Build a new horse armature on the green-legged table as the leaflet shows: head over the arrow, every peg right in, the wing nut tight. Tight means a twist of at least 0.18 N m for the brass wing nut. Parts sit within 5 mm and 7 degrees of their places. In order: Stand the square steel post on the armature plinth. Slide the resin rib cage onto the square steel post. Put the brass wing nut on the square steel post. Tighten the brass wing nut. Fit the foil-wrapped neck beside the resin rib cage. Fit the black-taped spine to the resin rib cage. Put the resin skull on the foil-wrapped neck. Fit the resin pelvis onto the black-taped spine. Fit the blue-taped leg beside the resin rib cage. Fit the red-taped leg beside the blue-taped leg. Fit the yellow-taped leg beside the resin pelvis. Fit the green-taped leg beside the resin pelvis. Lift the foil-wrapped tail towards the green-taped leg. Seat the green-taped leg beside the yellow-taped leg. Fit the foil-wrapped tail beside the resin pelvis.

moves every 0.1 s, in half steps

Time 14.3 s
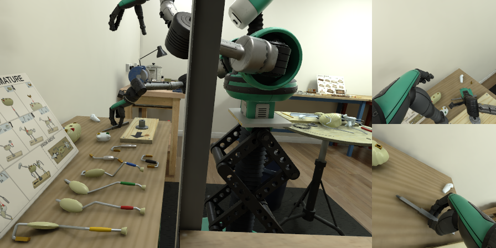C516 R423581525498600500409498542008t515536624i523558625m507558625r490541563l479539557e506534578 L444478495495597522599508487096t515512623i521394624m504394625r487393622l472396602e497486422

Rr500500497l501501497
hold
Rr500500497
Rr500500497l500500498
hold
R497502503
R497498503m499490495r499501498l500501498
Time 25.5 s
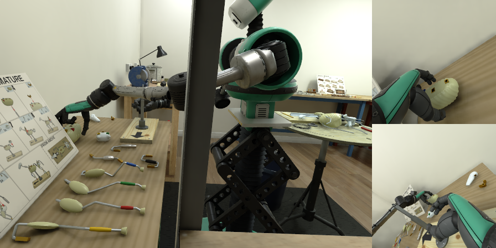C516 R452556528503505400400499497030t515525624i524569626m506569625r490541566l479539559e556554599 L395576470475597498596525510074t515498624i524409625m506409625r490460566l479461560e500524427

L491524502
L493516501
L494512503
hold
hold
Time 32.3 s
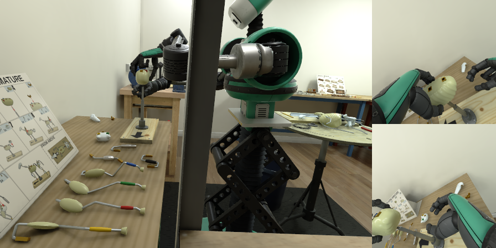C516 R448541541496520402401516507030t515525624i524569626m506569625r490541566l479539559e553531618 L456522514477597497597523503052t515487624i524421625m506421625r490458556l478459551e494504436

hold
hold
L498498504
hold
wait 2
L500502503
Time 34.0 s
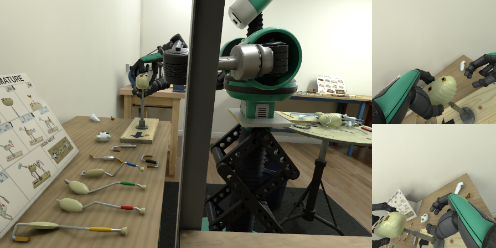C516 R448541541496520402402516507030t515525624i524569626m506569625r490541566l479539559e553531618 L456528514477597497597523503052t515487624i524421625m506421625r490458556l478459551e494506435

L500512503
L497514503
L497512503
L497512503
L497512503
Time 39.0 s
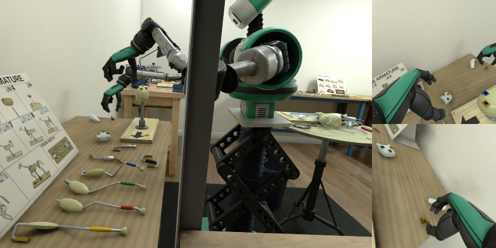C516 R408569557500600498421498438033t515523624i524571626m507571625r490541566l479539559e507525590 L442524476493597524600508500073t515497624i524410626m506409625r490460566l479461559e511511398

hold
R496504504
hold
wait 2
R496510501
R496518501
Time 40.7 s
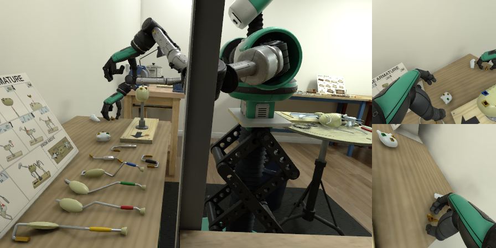C516 R408580557499600499422499438033t515523624i524571626m507571625r490541566l479539559e507529587 L442524476492597524600508500073t515497624i524410626m506409625r490460566l479461559e511511399

hold
Rt500505500i500494500m500495500
hold
Rt500505500i500494500
Rt500505500i500494500m500495500
Rt500504500i500494500m500495500
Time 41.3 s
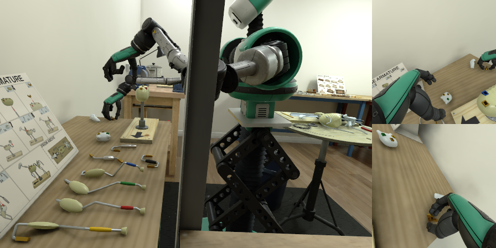C516 R408580557499600499422499438020t515528624i524563626m507565625r490541566l479539559e507529587 L442524476492597524600508500073t515497624i524410626m506409625r490460566l479461559e511511399

Rt500504500i500494500
Rt500504500i500494500m500495500
Rt500505500i500494500m500495500
Rt500505500i500494500m500495500
Rt500501500i500495500m500495500
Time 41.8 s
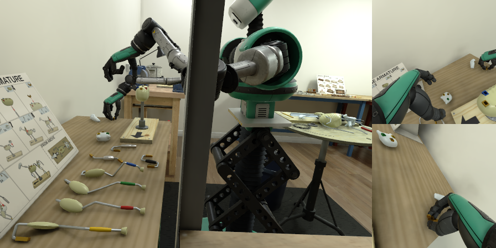C516 R408580557499600499422499438009t515533625i524556626m507558625r490541566l479539559e507529587 L442524476492597524600508500073t515497624i524410626m506409625r490460566l479461559e511511399

Ri500499499m500497500
Rt501507498i499496498m500498499r500500499
Rt501513496i498495498m499497498r500500497l500500498
Rt502517495i498493498m499496497
Rt501515495m499495497r500500497l501500497
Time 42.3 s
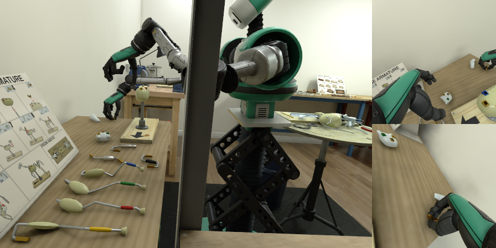C516 R408580557499600499422499438006t515535624i524554626m506557625r490541564l479539558e507529587 L442524476492597524600508500073t515497624i524410626m506409625r490460566l479461559e511511399

Rt501513496i498492497m500494497r500500497
Rm500493497l501501498
Rr500500497l500500498
hold
Ri499493497r500500497l500500498
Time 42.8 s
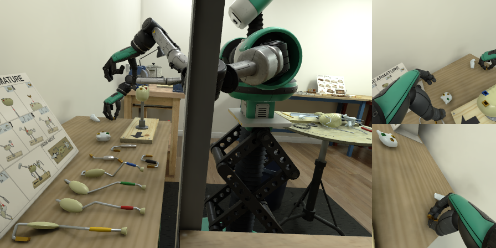C516 R408580557499600499422499438006t515535624i524553626m506557625r490541560l479539554e507529587 L442524476492597524600508500073t515497624i524410626m506409625r490460566l479461559e511511399

hold
R494506503r500501497l500501498
hold
R494506503
Ri498494498r499501499l500501499
hold
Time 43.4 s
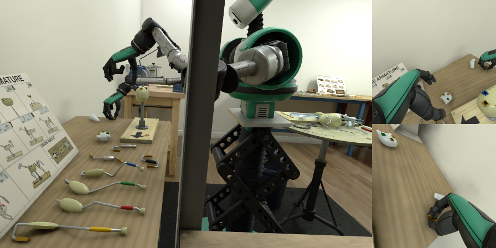C516 R408580557499600499422499438005t515535624i525553625m506557625r490542557l479541552e507529587 L442524476492597524600508500073t515497624i524410626m506409625r490460566l479461559e511511399

hold
R494502503 L497506500501504499500
R496496504e505494514 L500510497501508499500
R497478503e505488520 L503516489503516500500
R499460499 L508520485506522500500
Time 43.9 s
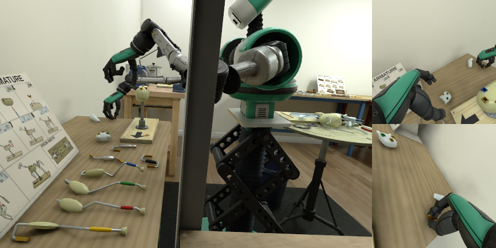C516 R408579557500600499422499438005t515535624i524553626m506557625r490542557l478541552e507528589 L443526475494597525600508494073t515497624i524410626m506409625r490460566l479461559e513512396

R506440489499498501500 L511524479507528499500
R517428483 L514526477507532499500
R527420473497500500500 L511524477507532499500
R536416465496500498500 L508522479507528499500
R542414460494500500500 L505518485504520499500
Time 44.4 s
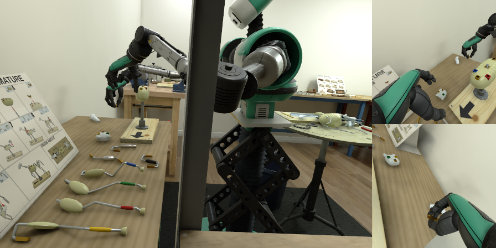C516 R414560551499600498422498438005t515535624i524553626m506557625r490542557l478541552e510524596 L446531469502595532595508470073t515497624i524410626m506409625r490460566l479461559e522515388

R543412459 L503514492503512497500
R546416456496498498500 L500506497501506499500
R549418453496498498500e502474517
R554424449
R558428448
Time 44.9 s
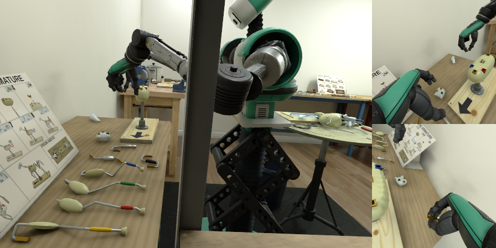C516 R427538539498600496422495437005t515535624i524553626m506557625r490542557l478541552e513519602 L447532468504594533593508465073t515497624i524410626m506409625r490460566l479461559e524515387

R563432444499502499500
R564436443500502500500
R569444439500502500500
R570456437500502500500
R567472440503504500500
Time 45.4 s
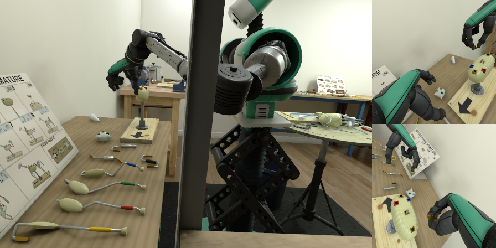C516 R445523524496600496421495439005t515535624i524553626m506557625r490542557l478541552e511515602 L447532468504594533593508465073t515497624i524410626m506409625r490460566l479461559e524515387

R558490448503504500500
R542506463503502500500
R525518477
R510520491
R500518500
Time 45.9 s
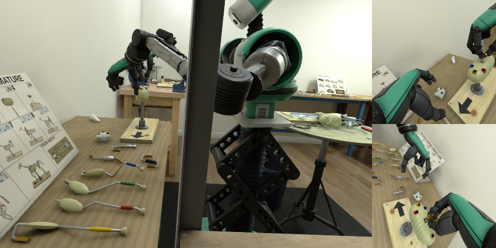C516 R455523515496600498420496441005t515535624i524553626m506557625r490542557l478541552e510516600 L447532468504594533593508465073t515497624i524410626m506409625r490460566l479461559e524515387

R497512503
R497508503
hold
R497504503500502500500
hold
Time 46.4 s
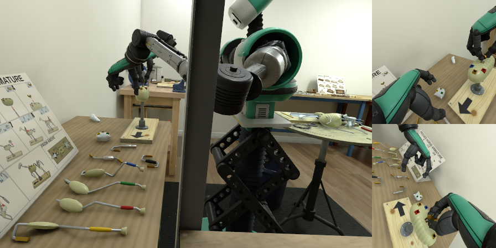C516 R455525515496600498419496441005t515535624i524553626m506557625r490542557l478541552e510517600 L447532468504594533593508465073t515497624i524410626m506409625r490460566l479461559e524515387

hold
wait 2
Rt503512496m500492496r500501499
R500500503
hold
hold
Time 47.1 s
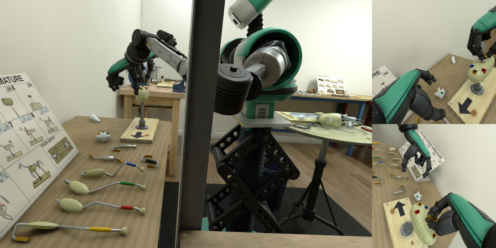C516 R455524515496600498419495441005t516535624i524553626m507557625r490543556l478541551e510517600 L447532468504594533593508465073t515497624i524410626m506409625r490460566l479461559e524515387

hold
hold
R497504503499498499500
R499504501499496499500
R500504500499494499500
R500506500499494499500
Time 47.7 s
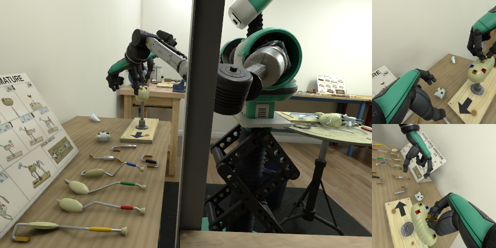C516 R455525515496600498421496439005t516535624i524553626m507557625r490543556l478541551e510517600 L447532468504594533593508465073t515497624i524410626m506409625r490460566l479461559e524515387

R500510500499496499500
R499512501
R499514501500498500500
R497514503t501513496m499493497
hold
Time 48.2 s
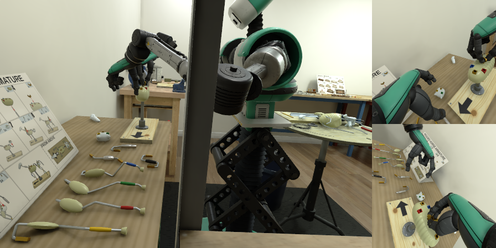C516 R455527514497600497422496438005t516535624i524553626m506557625r490543556l478541551e511518601 L447532468504594533593508465073t515497624i524410626m506409625r490460566l479461559e524515387

hold
hold
R500504503499546499500
R500504503497584497500
R499502501496572498500
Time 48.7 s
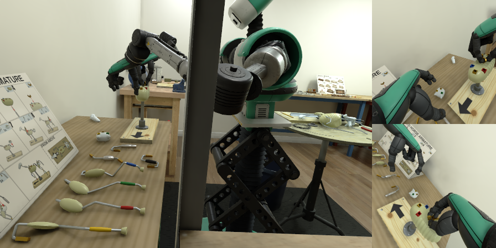C516 R456527514497600497405496468005t514535624i524552625m506557625r490543556l478541551e510518599 L447532468504594533593508465073t515497624i524410626m506409625r490460566l479461559e524515387

hold
hold
R497502503501500499500
hold
hold
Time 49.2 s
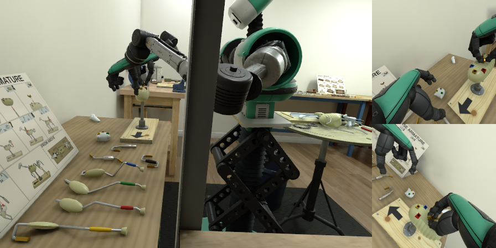C516 R455527514497600497403496474005t514535624i524552625m506557625r490543556l478541551e508518597 L447532468504594533593508465073t515497624i524410626m506409625r490460566l479461559e524515387

Rt502506498i499497499m500496498
Rt501500500i500501500m500499500
Rt500499500m500501500
Rt500499500i500502500m500502500
Rt500498500i500502500m500502500
Rt500497500i500503500m500503500
Rt501492500i500513500m500509500r500500503l500499502
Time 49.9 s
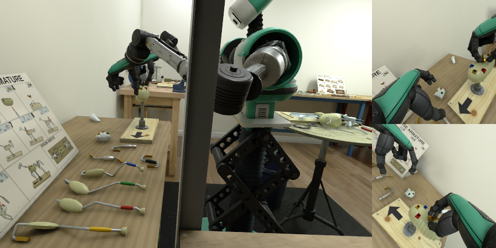C516 R455527514497600497403496474012t513531624i525556626m506561625r490543556l478541551e508518597 L447532468504594533593508465073t515497624i524410626m506409625r490460566l479461559e524515387

Rt501490500i500515500m500511500r500499504l500498505
Rt501493500i499512500m500508500r500497505
Rt501497500r500498506
Rr500500504l501500502
Rr500501503l501500502
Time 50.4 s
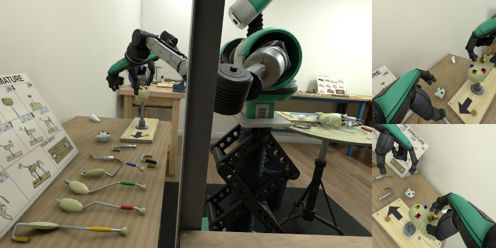C516 R455527514497600497403496474032t515523624i524570626m506570625r490541564l478539557e508518597 L447532468504594533593508465073t515497624i524410626m506409625r490460566l479461559e524515387

Rr500500502
R494504503501500499500l500500502
R491504502
R490502501503500497500r500500501
R489502499503500497500
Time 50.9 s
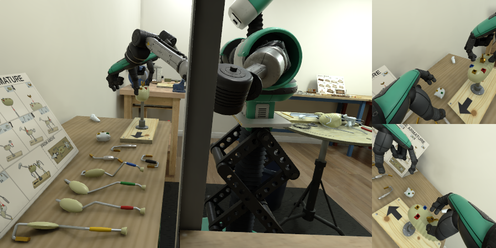C516 R454527514498600499403498475032t515523624i524570626m506570625r490540565l478539559e507517596 L447532468504594533593508465073t515497624i524410626m506409625r490460566l479461559e524515387

R489502499504500496500
R492502497
R495502488e483490478
R494504481
R490504480
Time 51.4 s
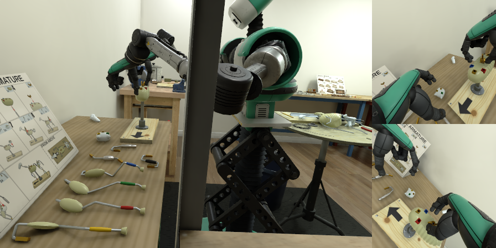C516 R453527511500600500403500474032t515523624i524570626m506570625r490541566l478539559e505516593 L447532468504594533593508465073t515497624i524410626m506409625r490460566l479461559e524515387

R483504483 L497504503
R475502490
R473504497
R471504504t502504500
R474504513
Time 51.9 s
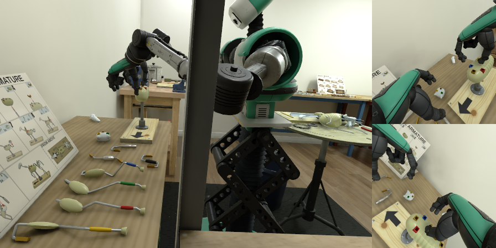C516 R448527509500600500403500474037t517519625i524570626m506570625r490541566l478539559e502516589 L448532468504594533593509465073t515497624i524410626m506409625r490460566l479461559e524515387

R475502520t500507499
R481504527t498508499
R488504529
R498504531501500501500t495506499
R505502530t494503499
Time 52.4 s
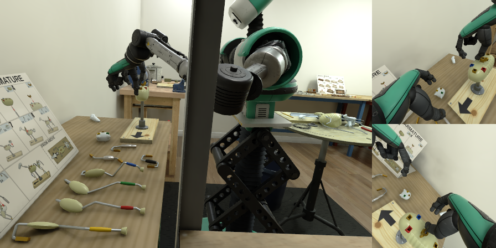C516 R446527514499600501403499474028t520528624i524570626m506570625r490541566l478539559e504515592 L447532467504594533593508465073t515497624i524410626m506409625r490460566l479461559e524515387

R513504526t493501499
R519504521t492498500
R523506514t492494501
R525506507t493491501
R523504496t496490502
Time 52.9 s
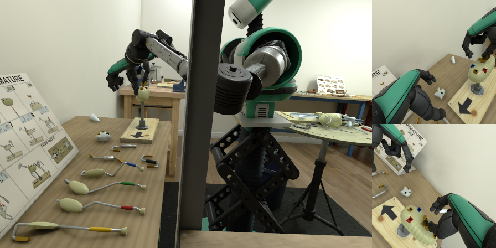C516 R451527517499600501403499475026t511529623i524570626m506570625r490541566l478539559e507516595 L447532468504594533593508465073t515497624i524410626m506409625r490460566l479461559e524515387

R521504487t499489502
R512502481t501492501
R506504476t503494501
R496502477t505496501
R488502478t506498501
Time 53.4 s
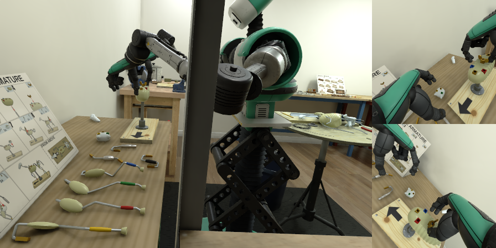C516 R453527512499600501403499474036t509519625i524570626m506570625r490541566l478539559e505516592 L447532468504594533593508465073t515497624i524410626m506409625r490460566l479461559e524515387

R483502483t507500500
R477504489t507502500
R472504496t507504499
R471504504t505506499
R472504511t504508499
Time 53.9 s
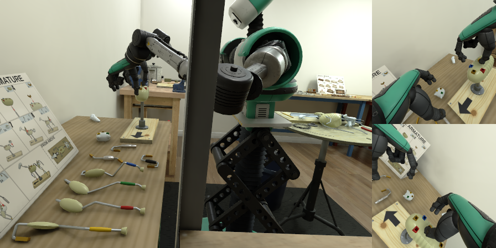C516 R448527509499600501403499474039t518517625i524570626m506570625r490541566l478539559e502516589 L447532468504594533593509465073t515497624i524410626m506409625r490460566l479461559e524515387

R476502519t502509499
R482502524t499510499
R490502531t497509499e504492510
R498504531t495507499e506490516
R505504530t494505499e508494515
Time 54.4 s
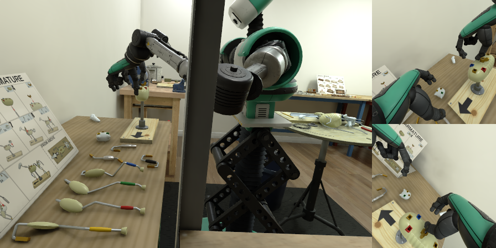C516 R446527514499600501403499474027t522528624i524570626m506570625r490541566l478539559e504515592 L447532467504594533593509465073t515497624i524410626m506409625r490460566l479461559e524515387

R513504526t492502500
R517504522t491498500
R522504515t490494501
R524506508t490490502
R523506498t491487502
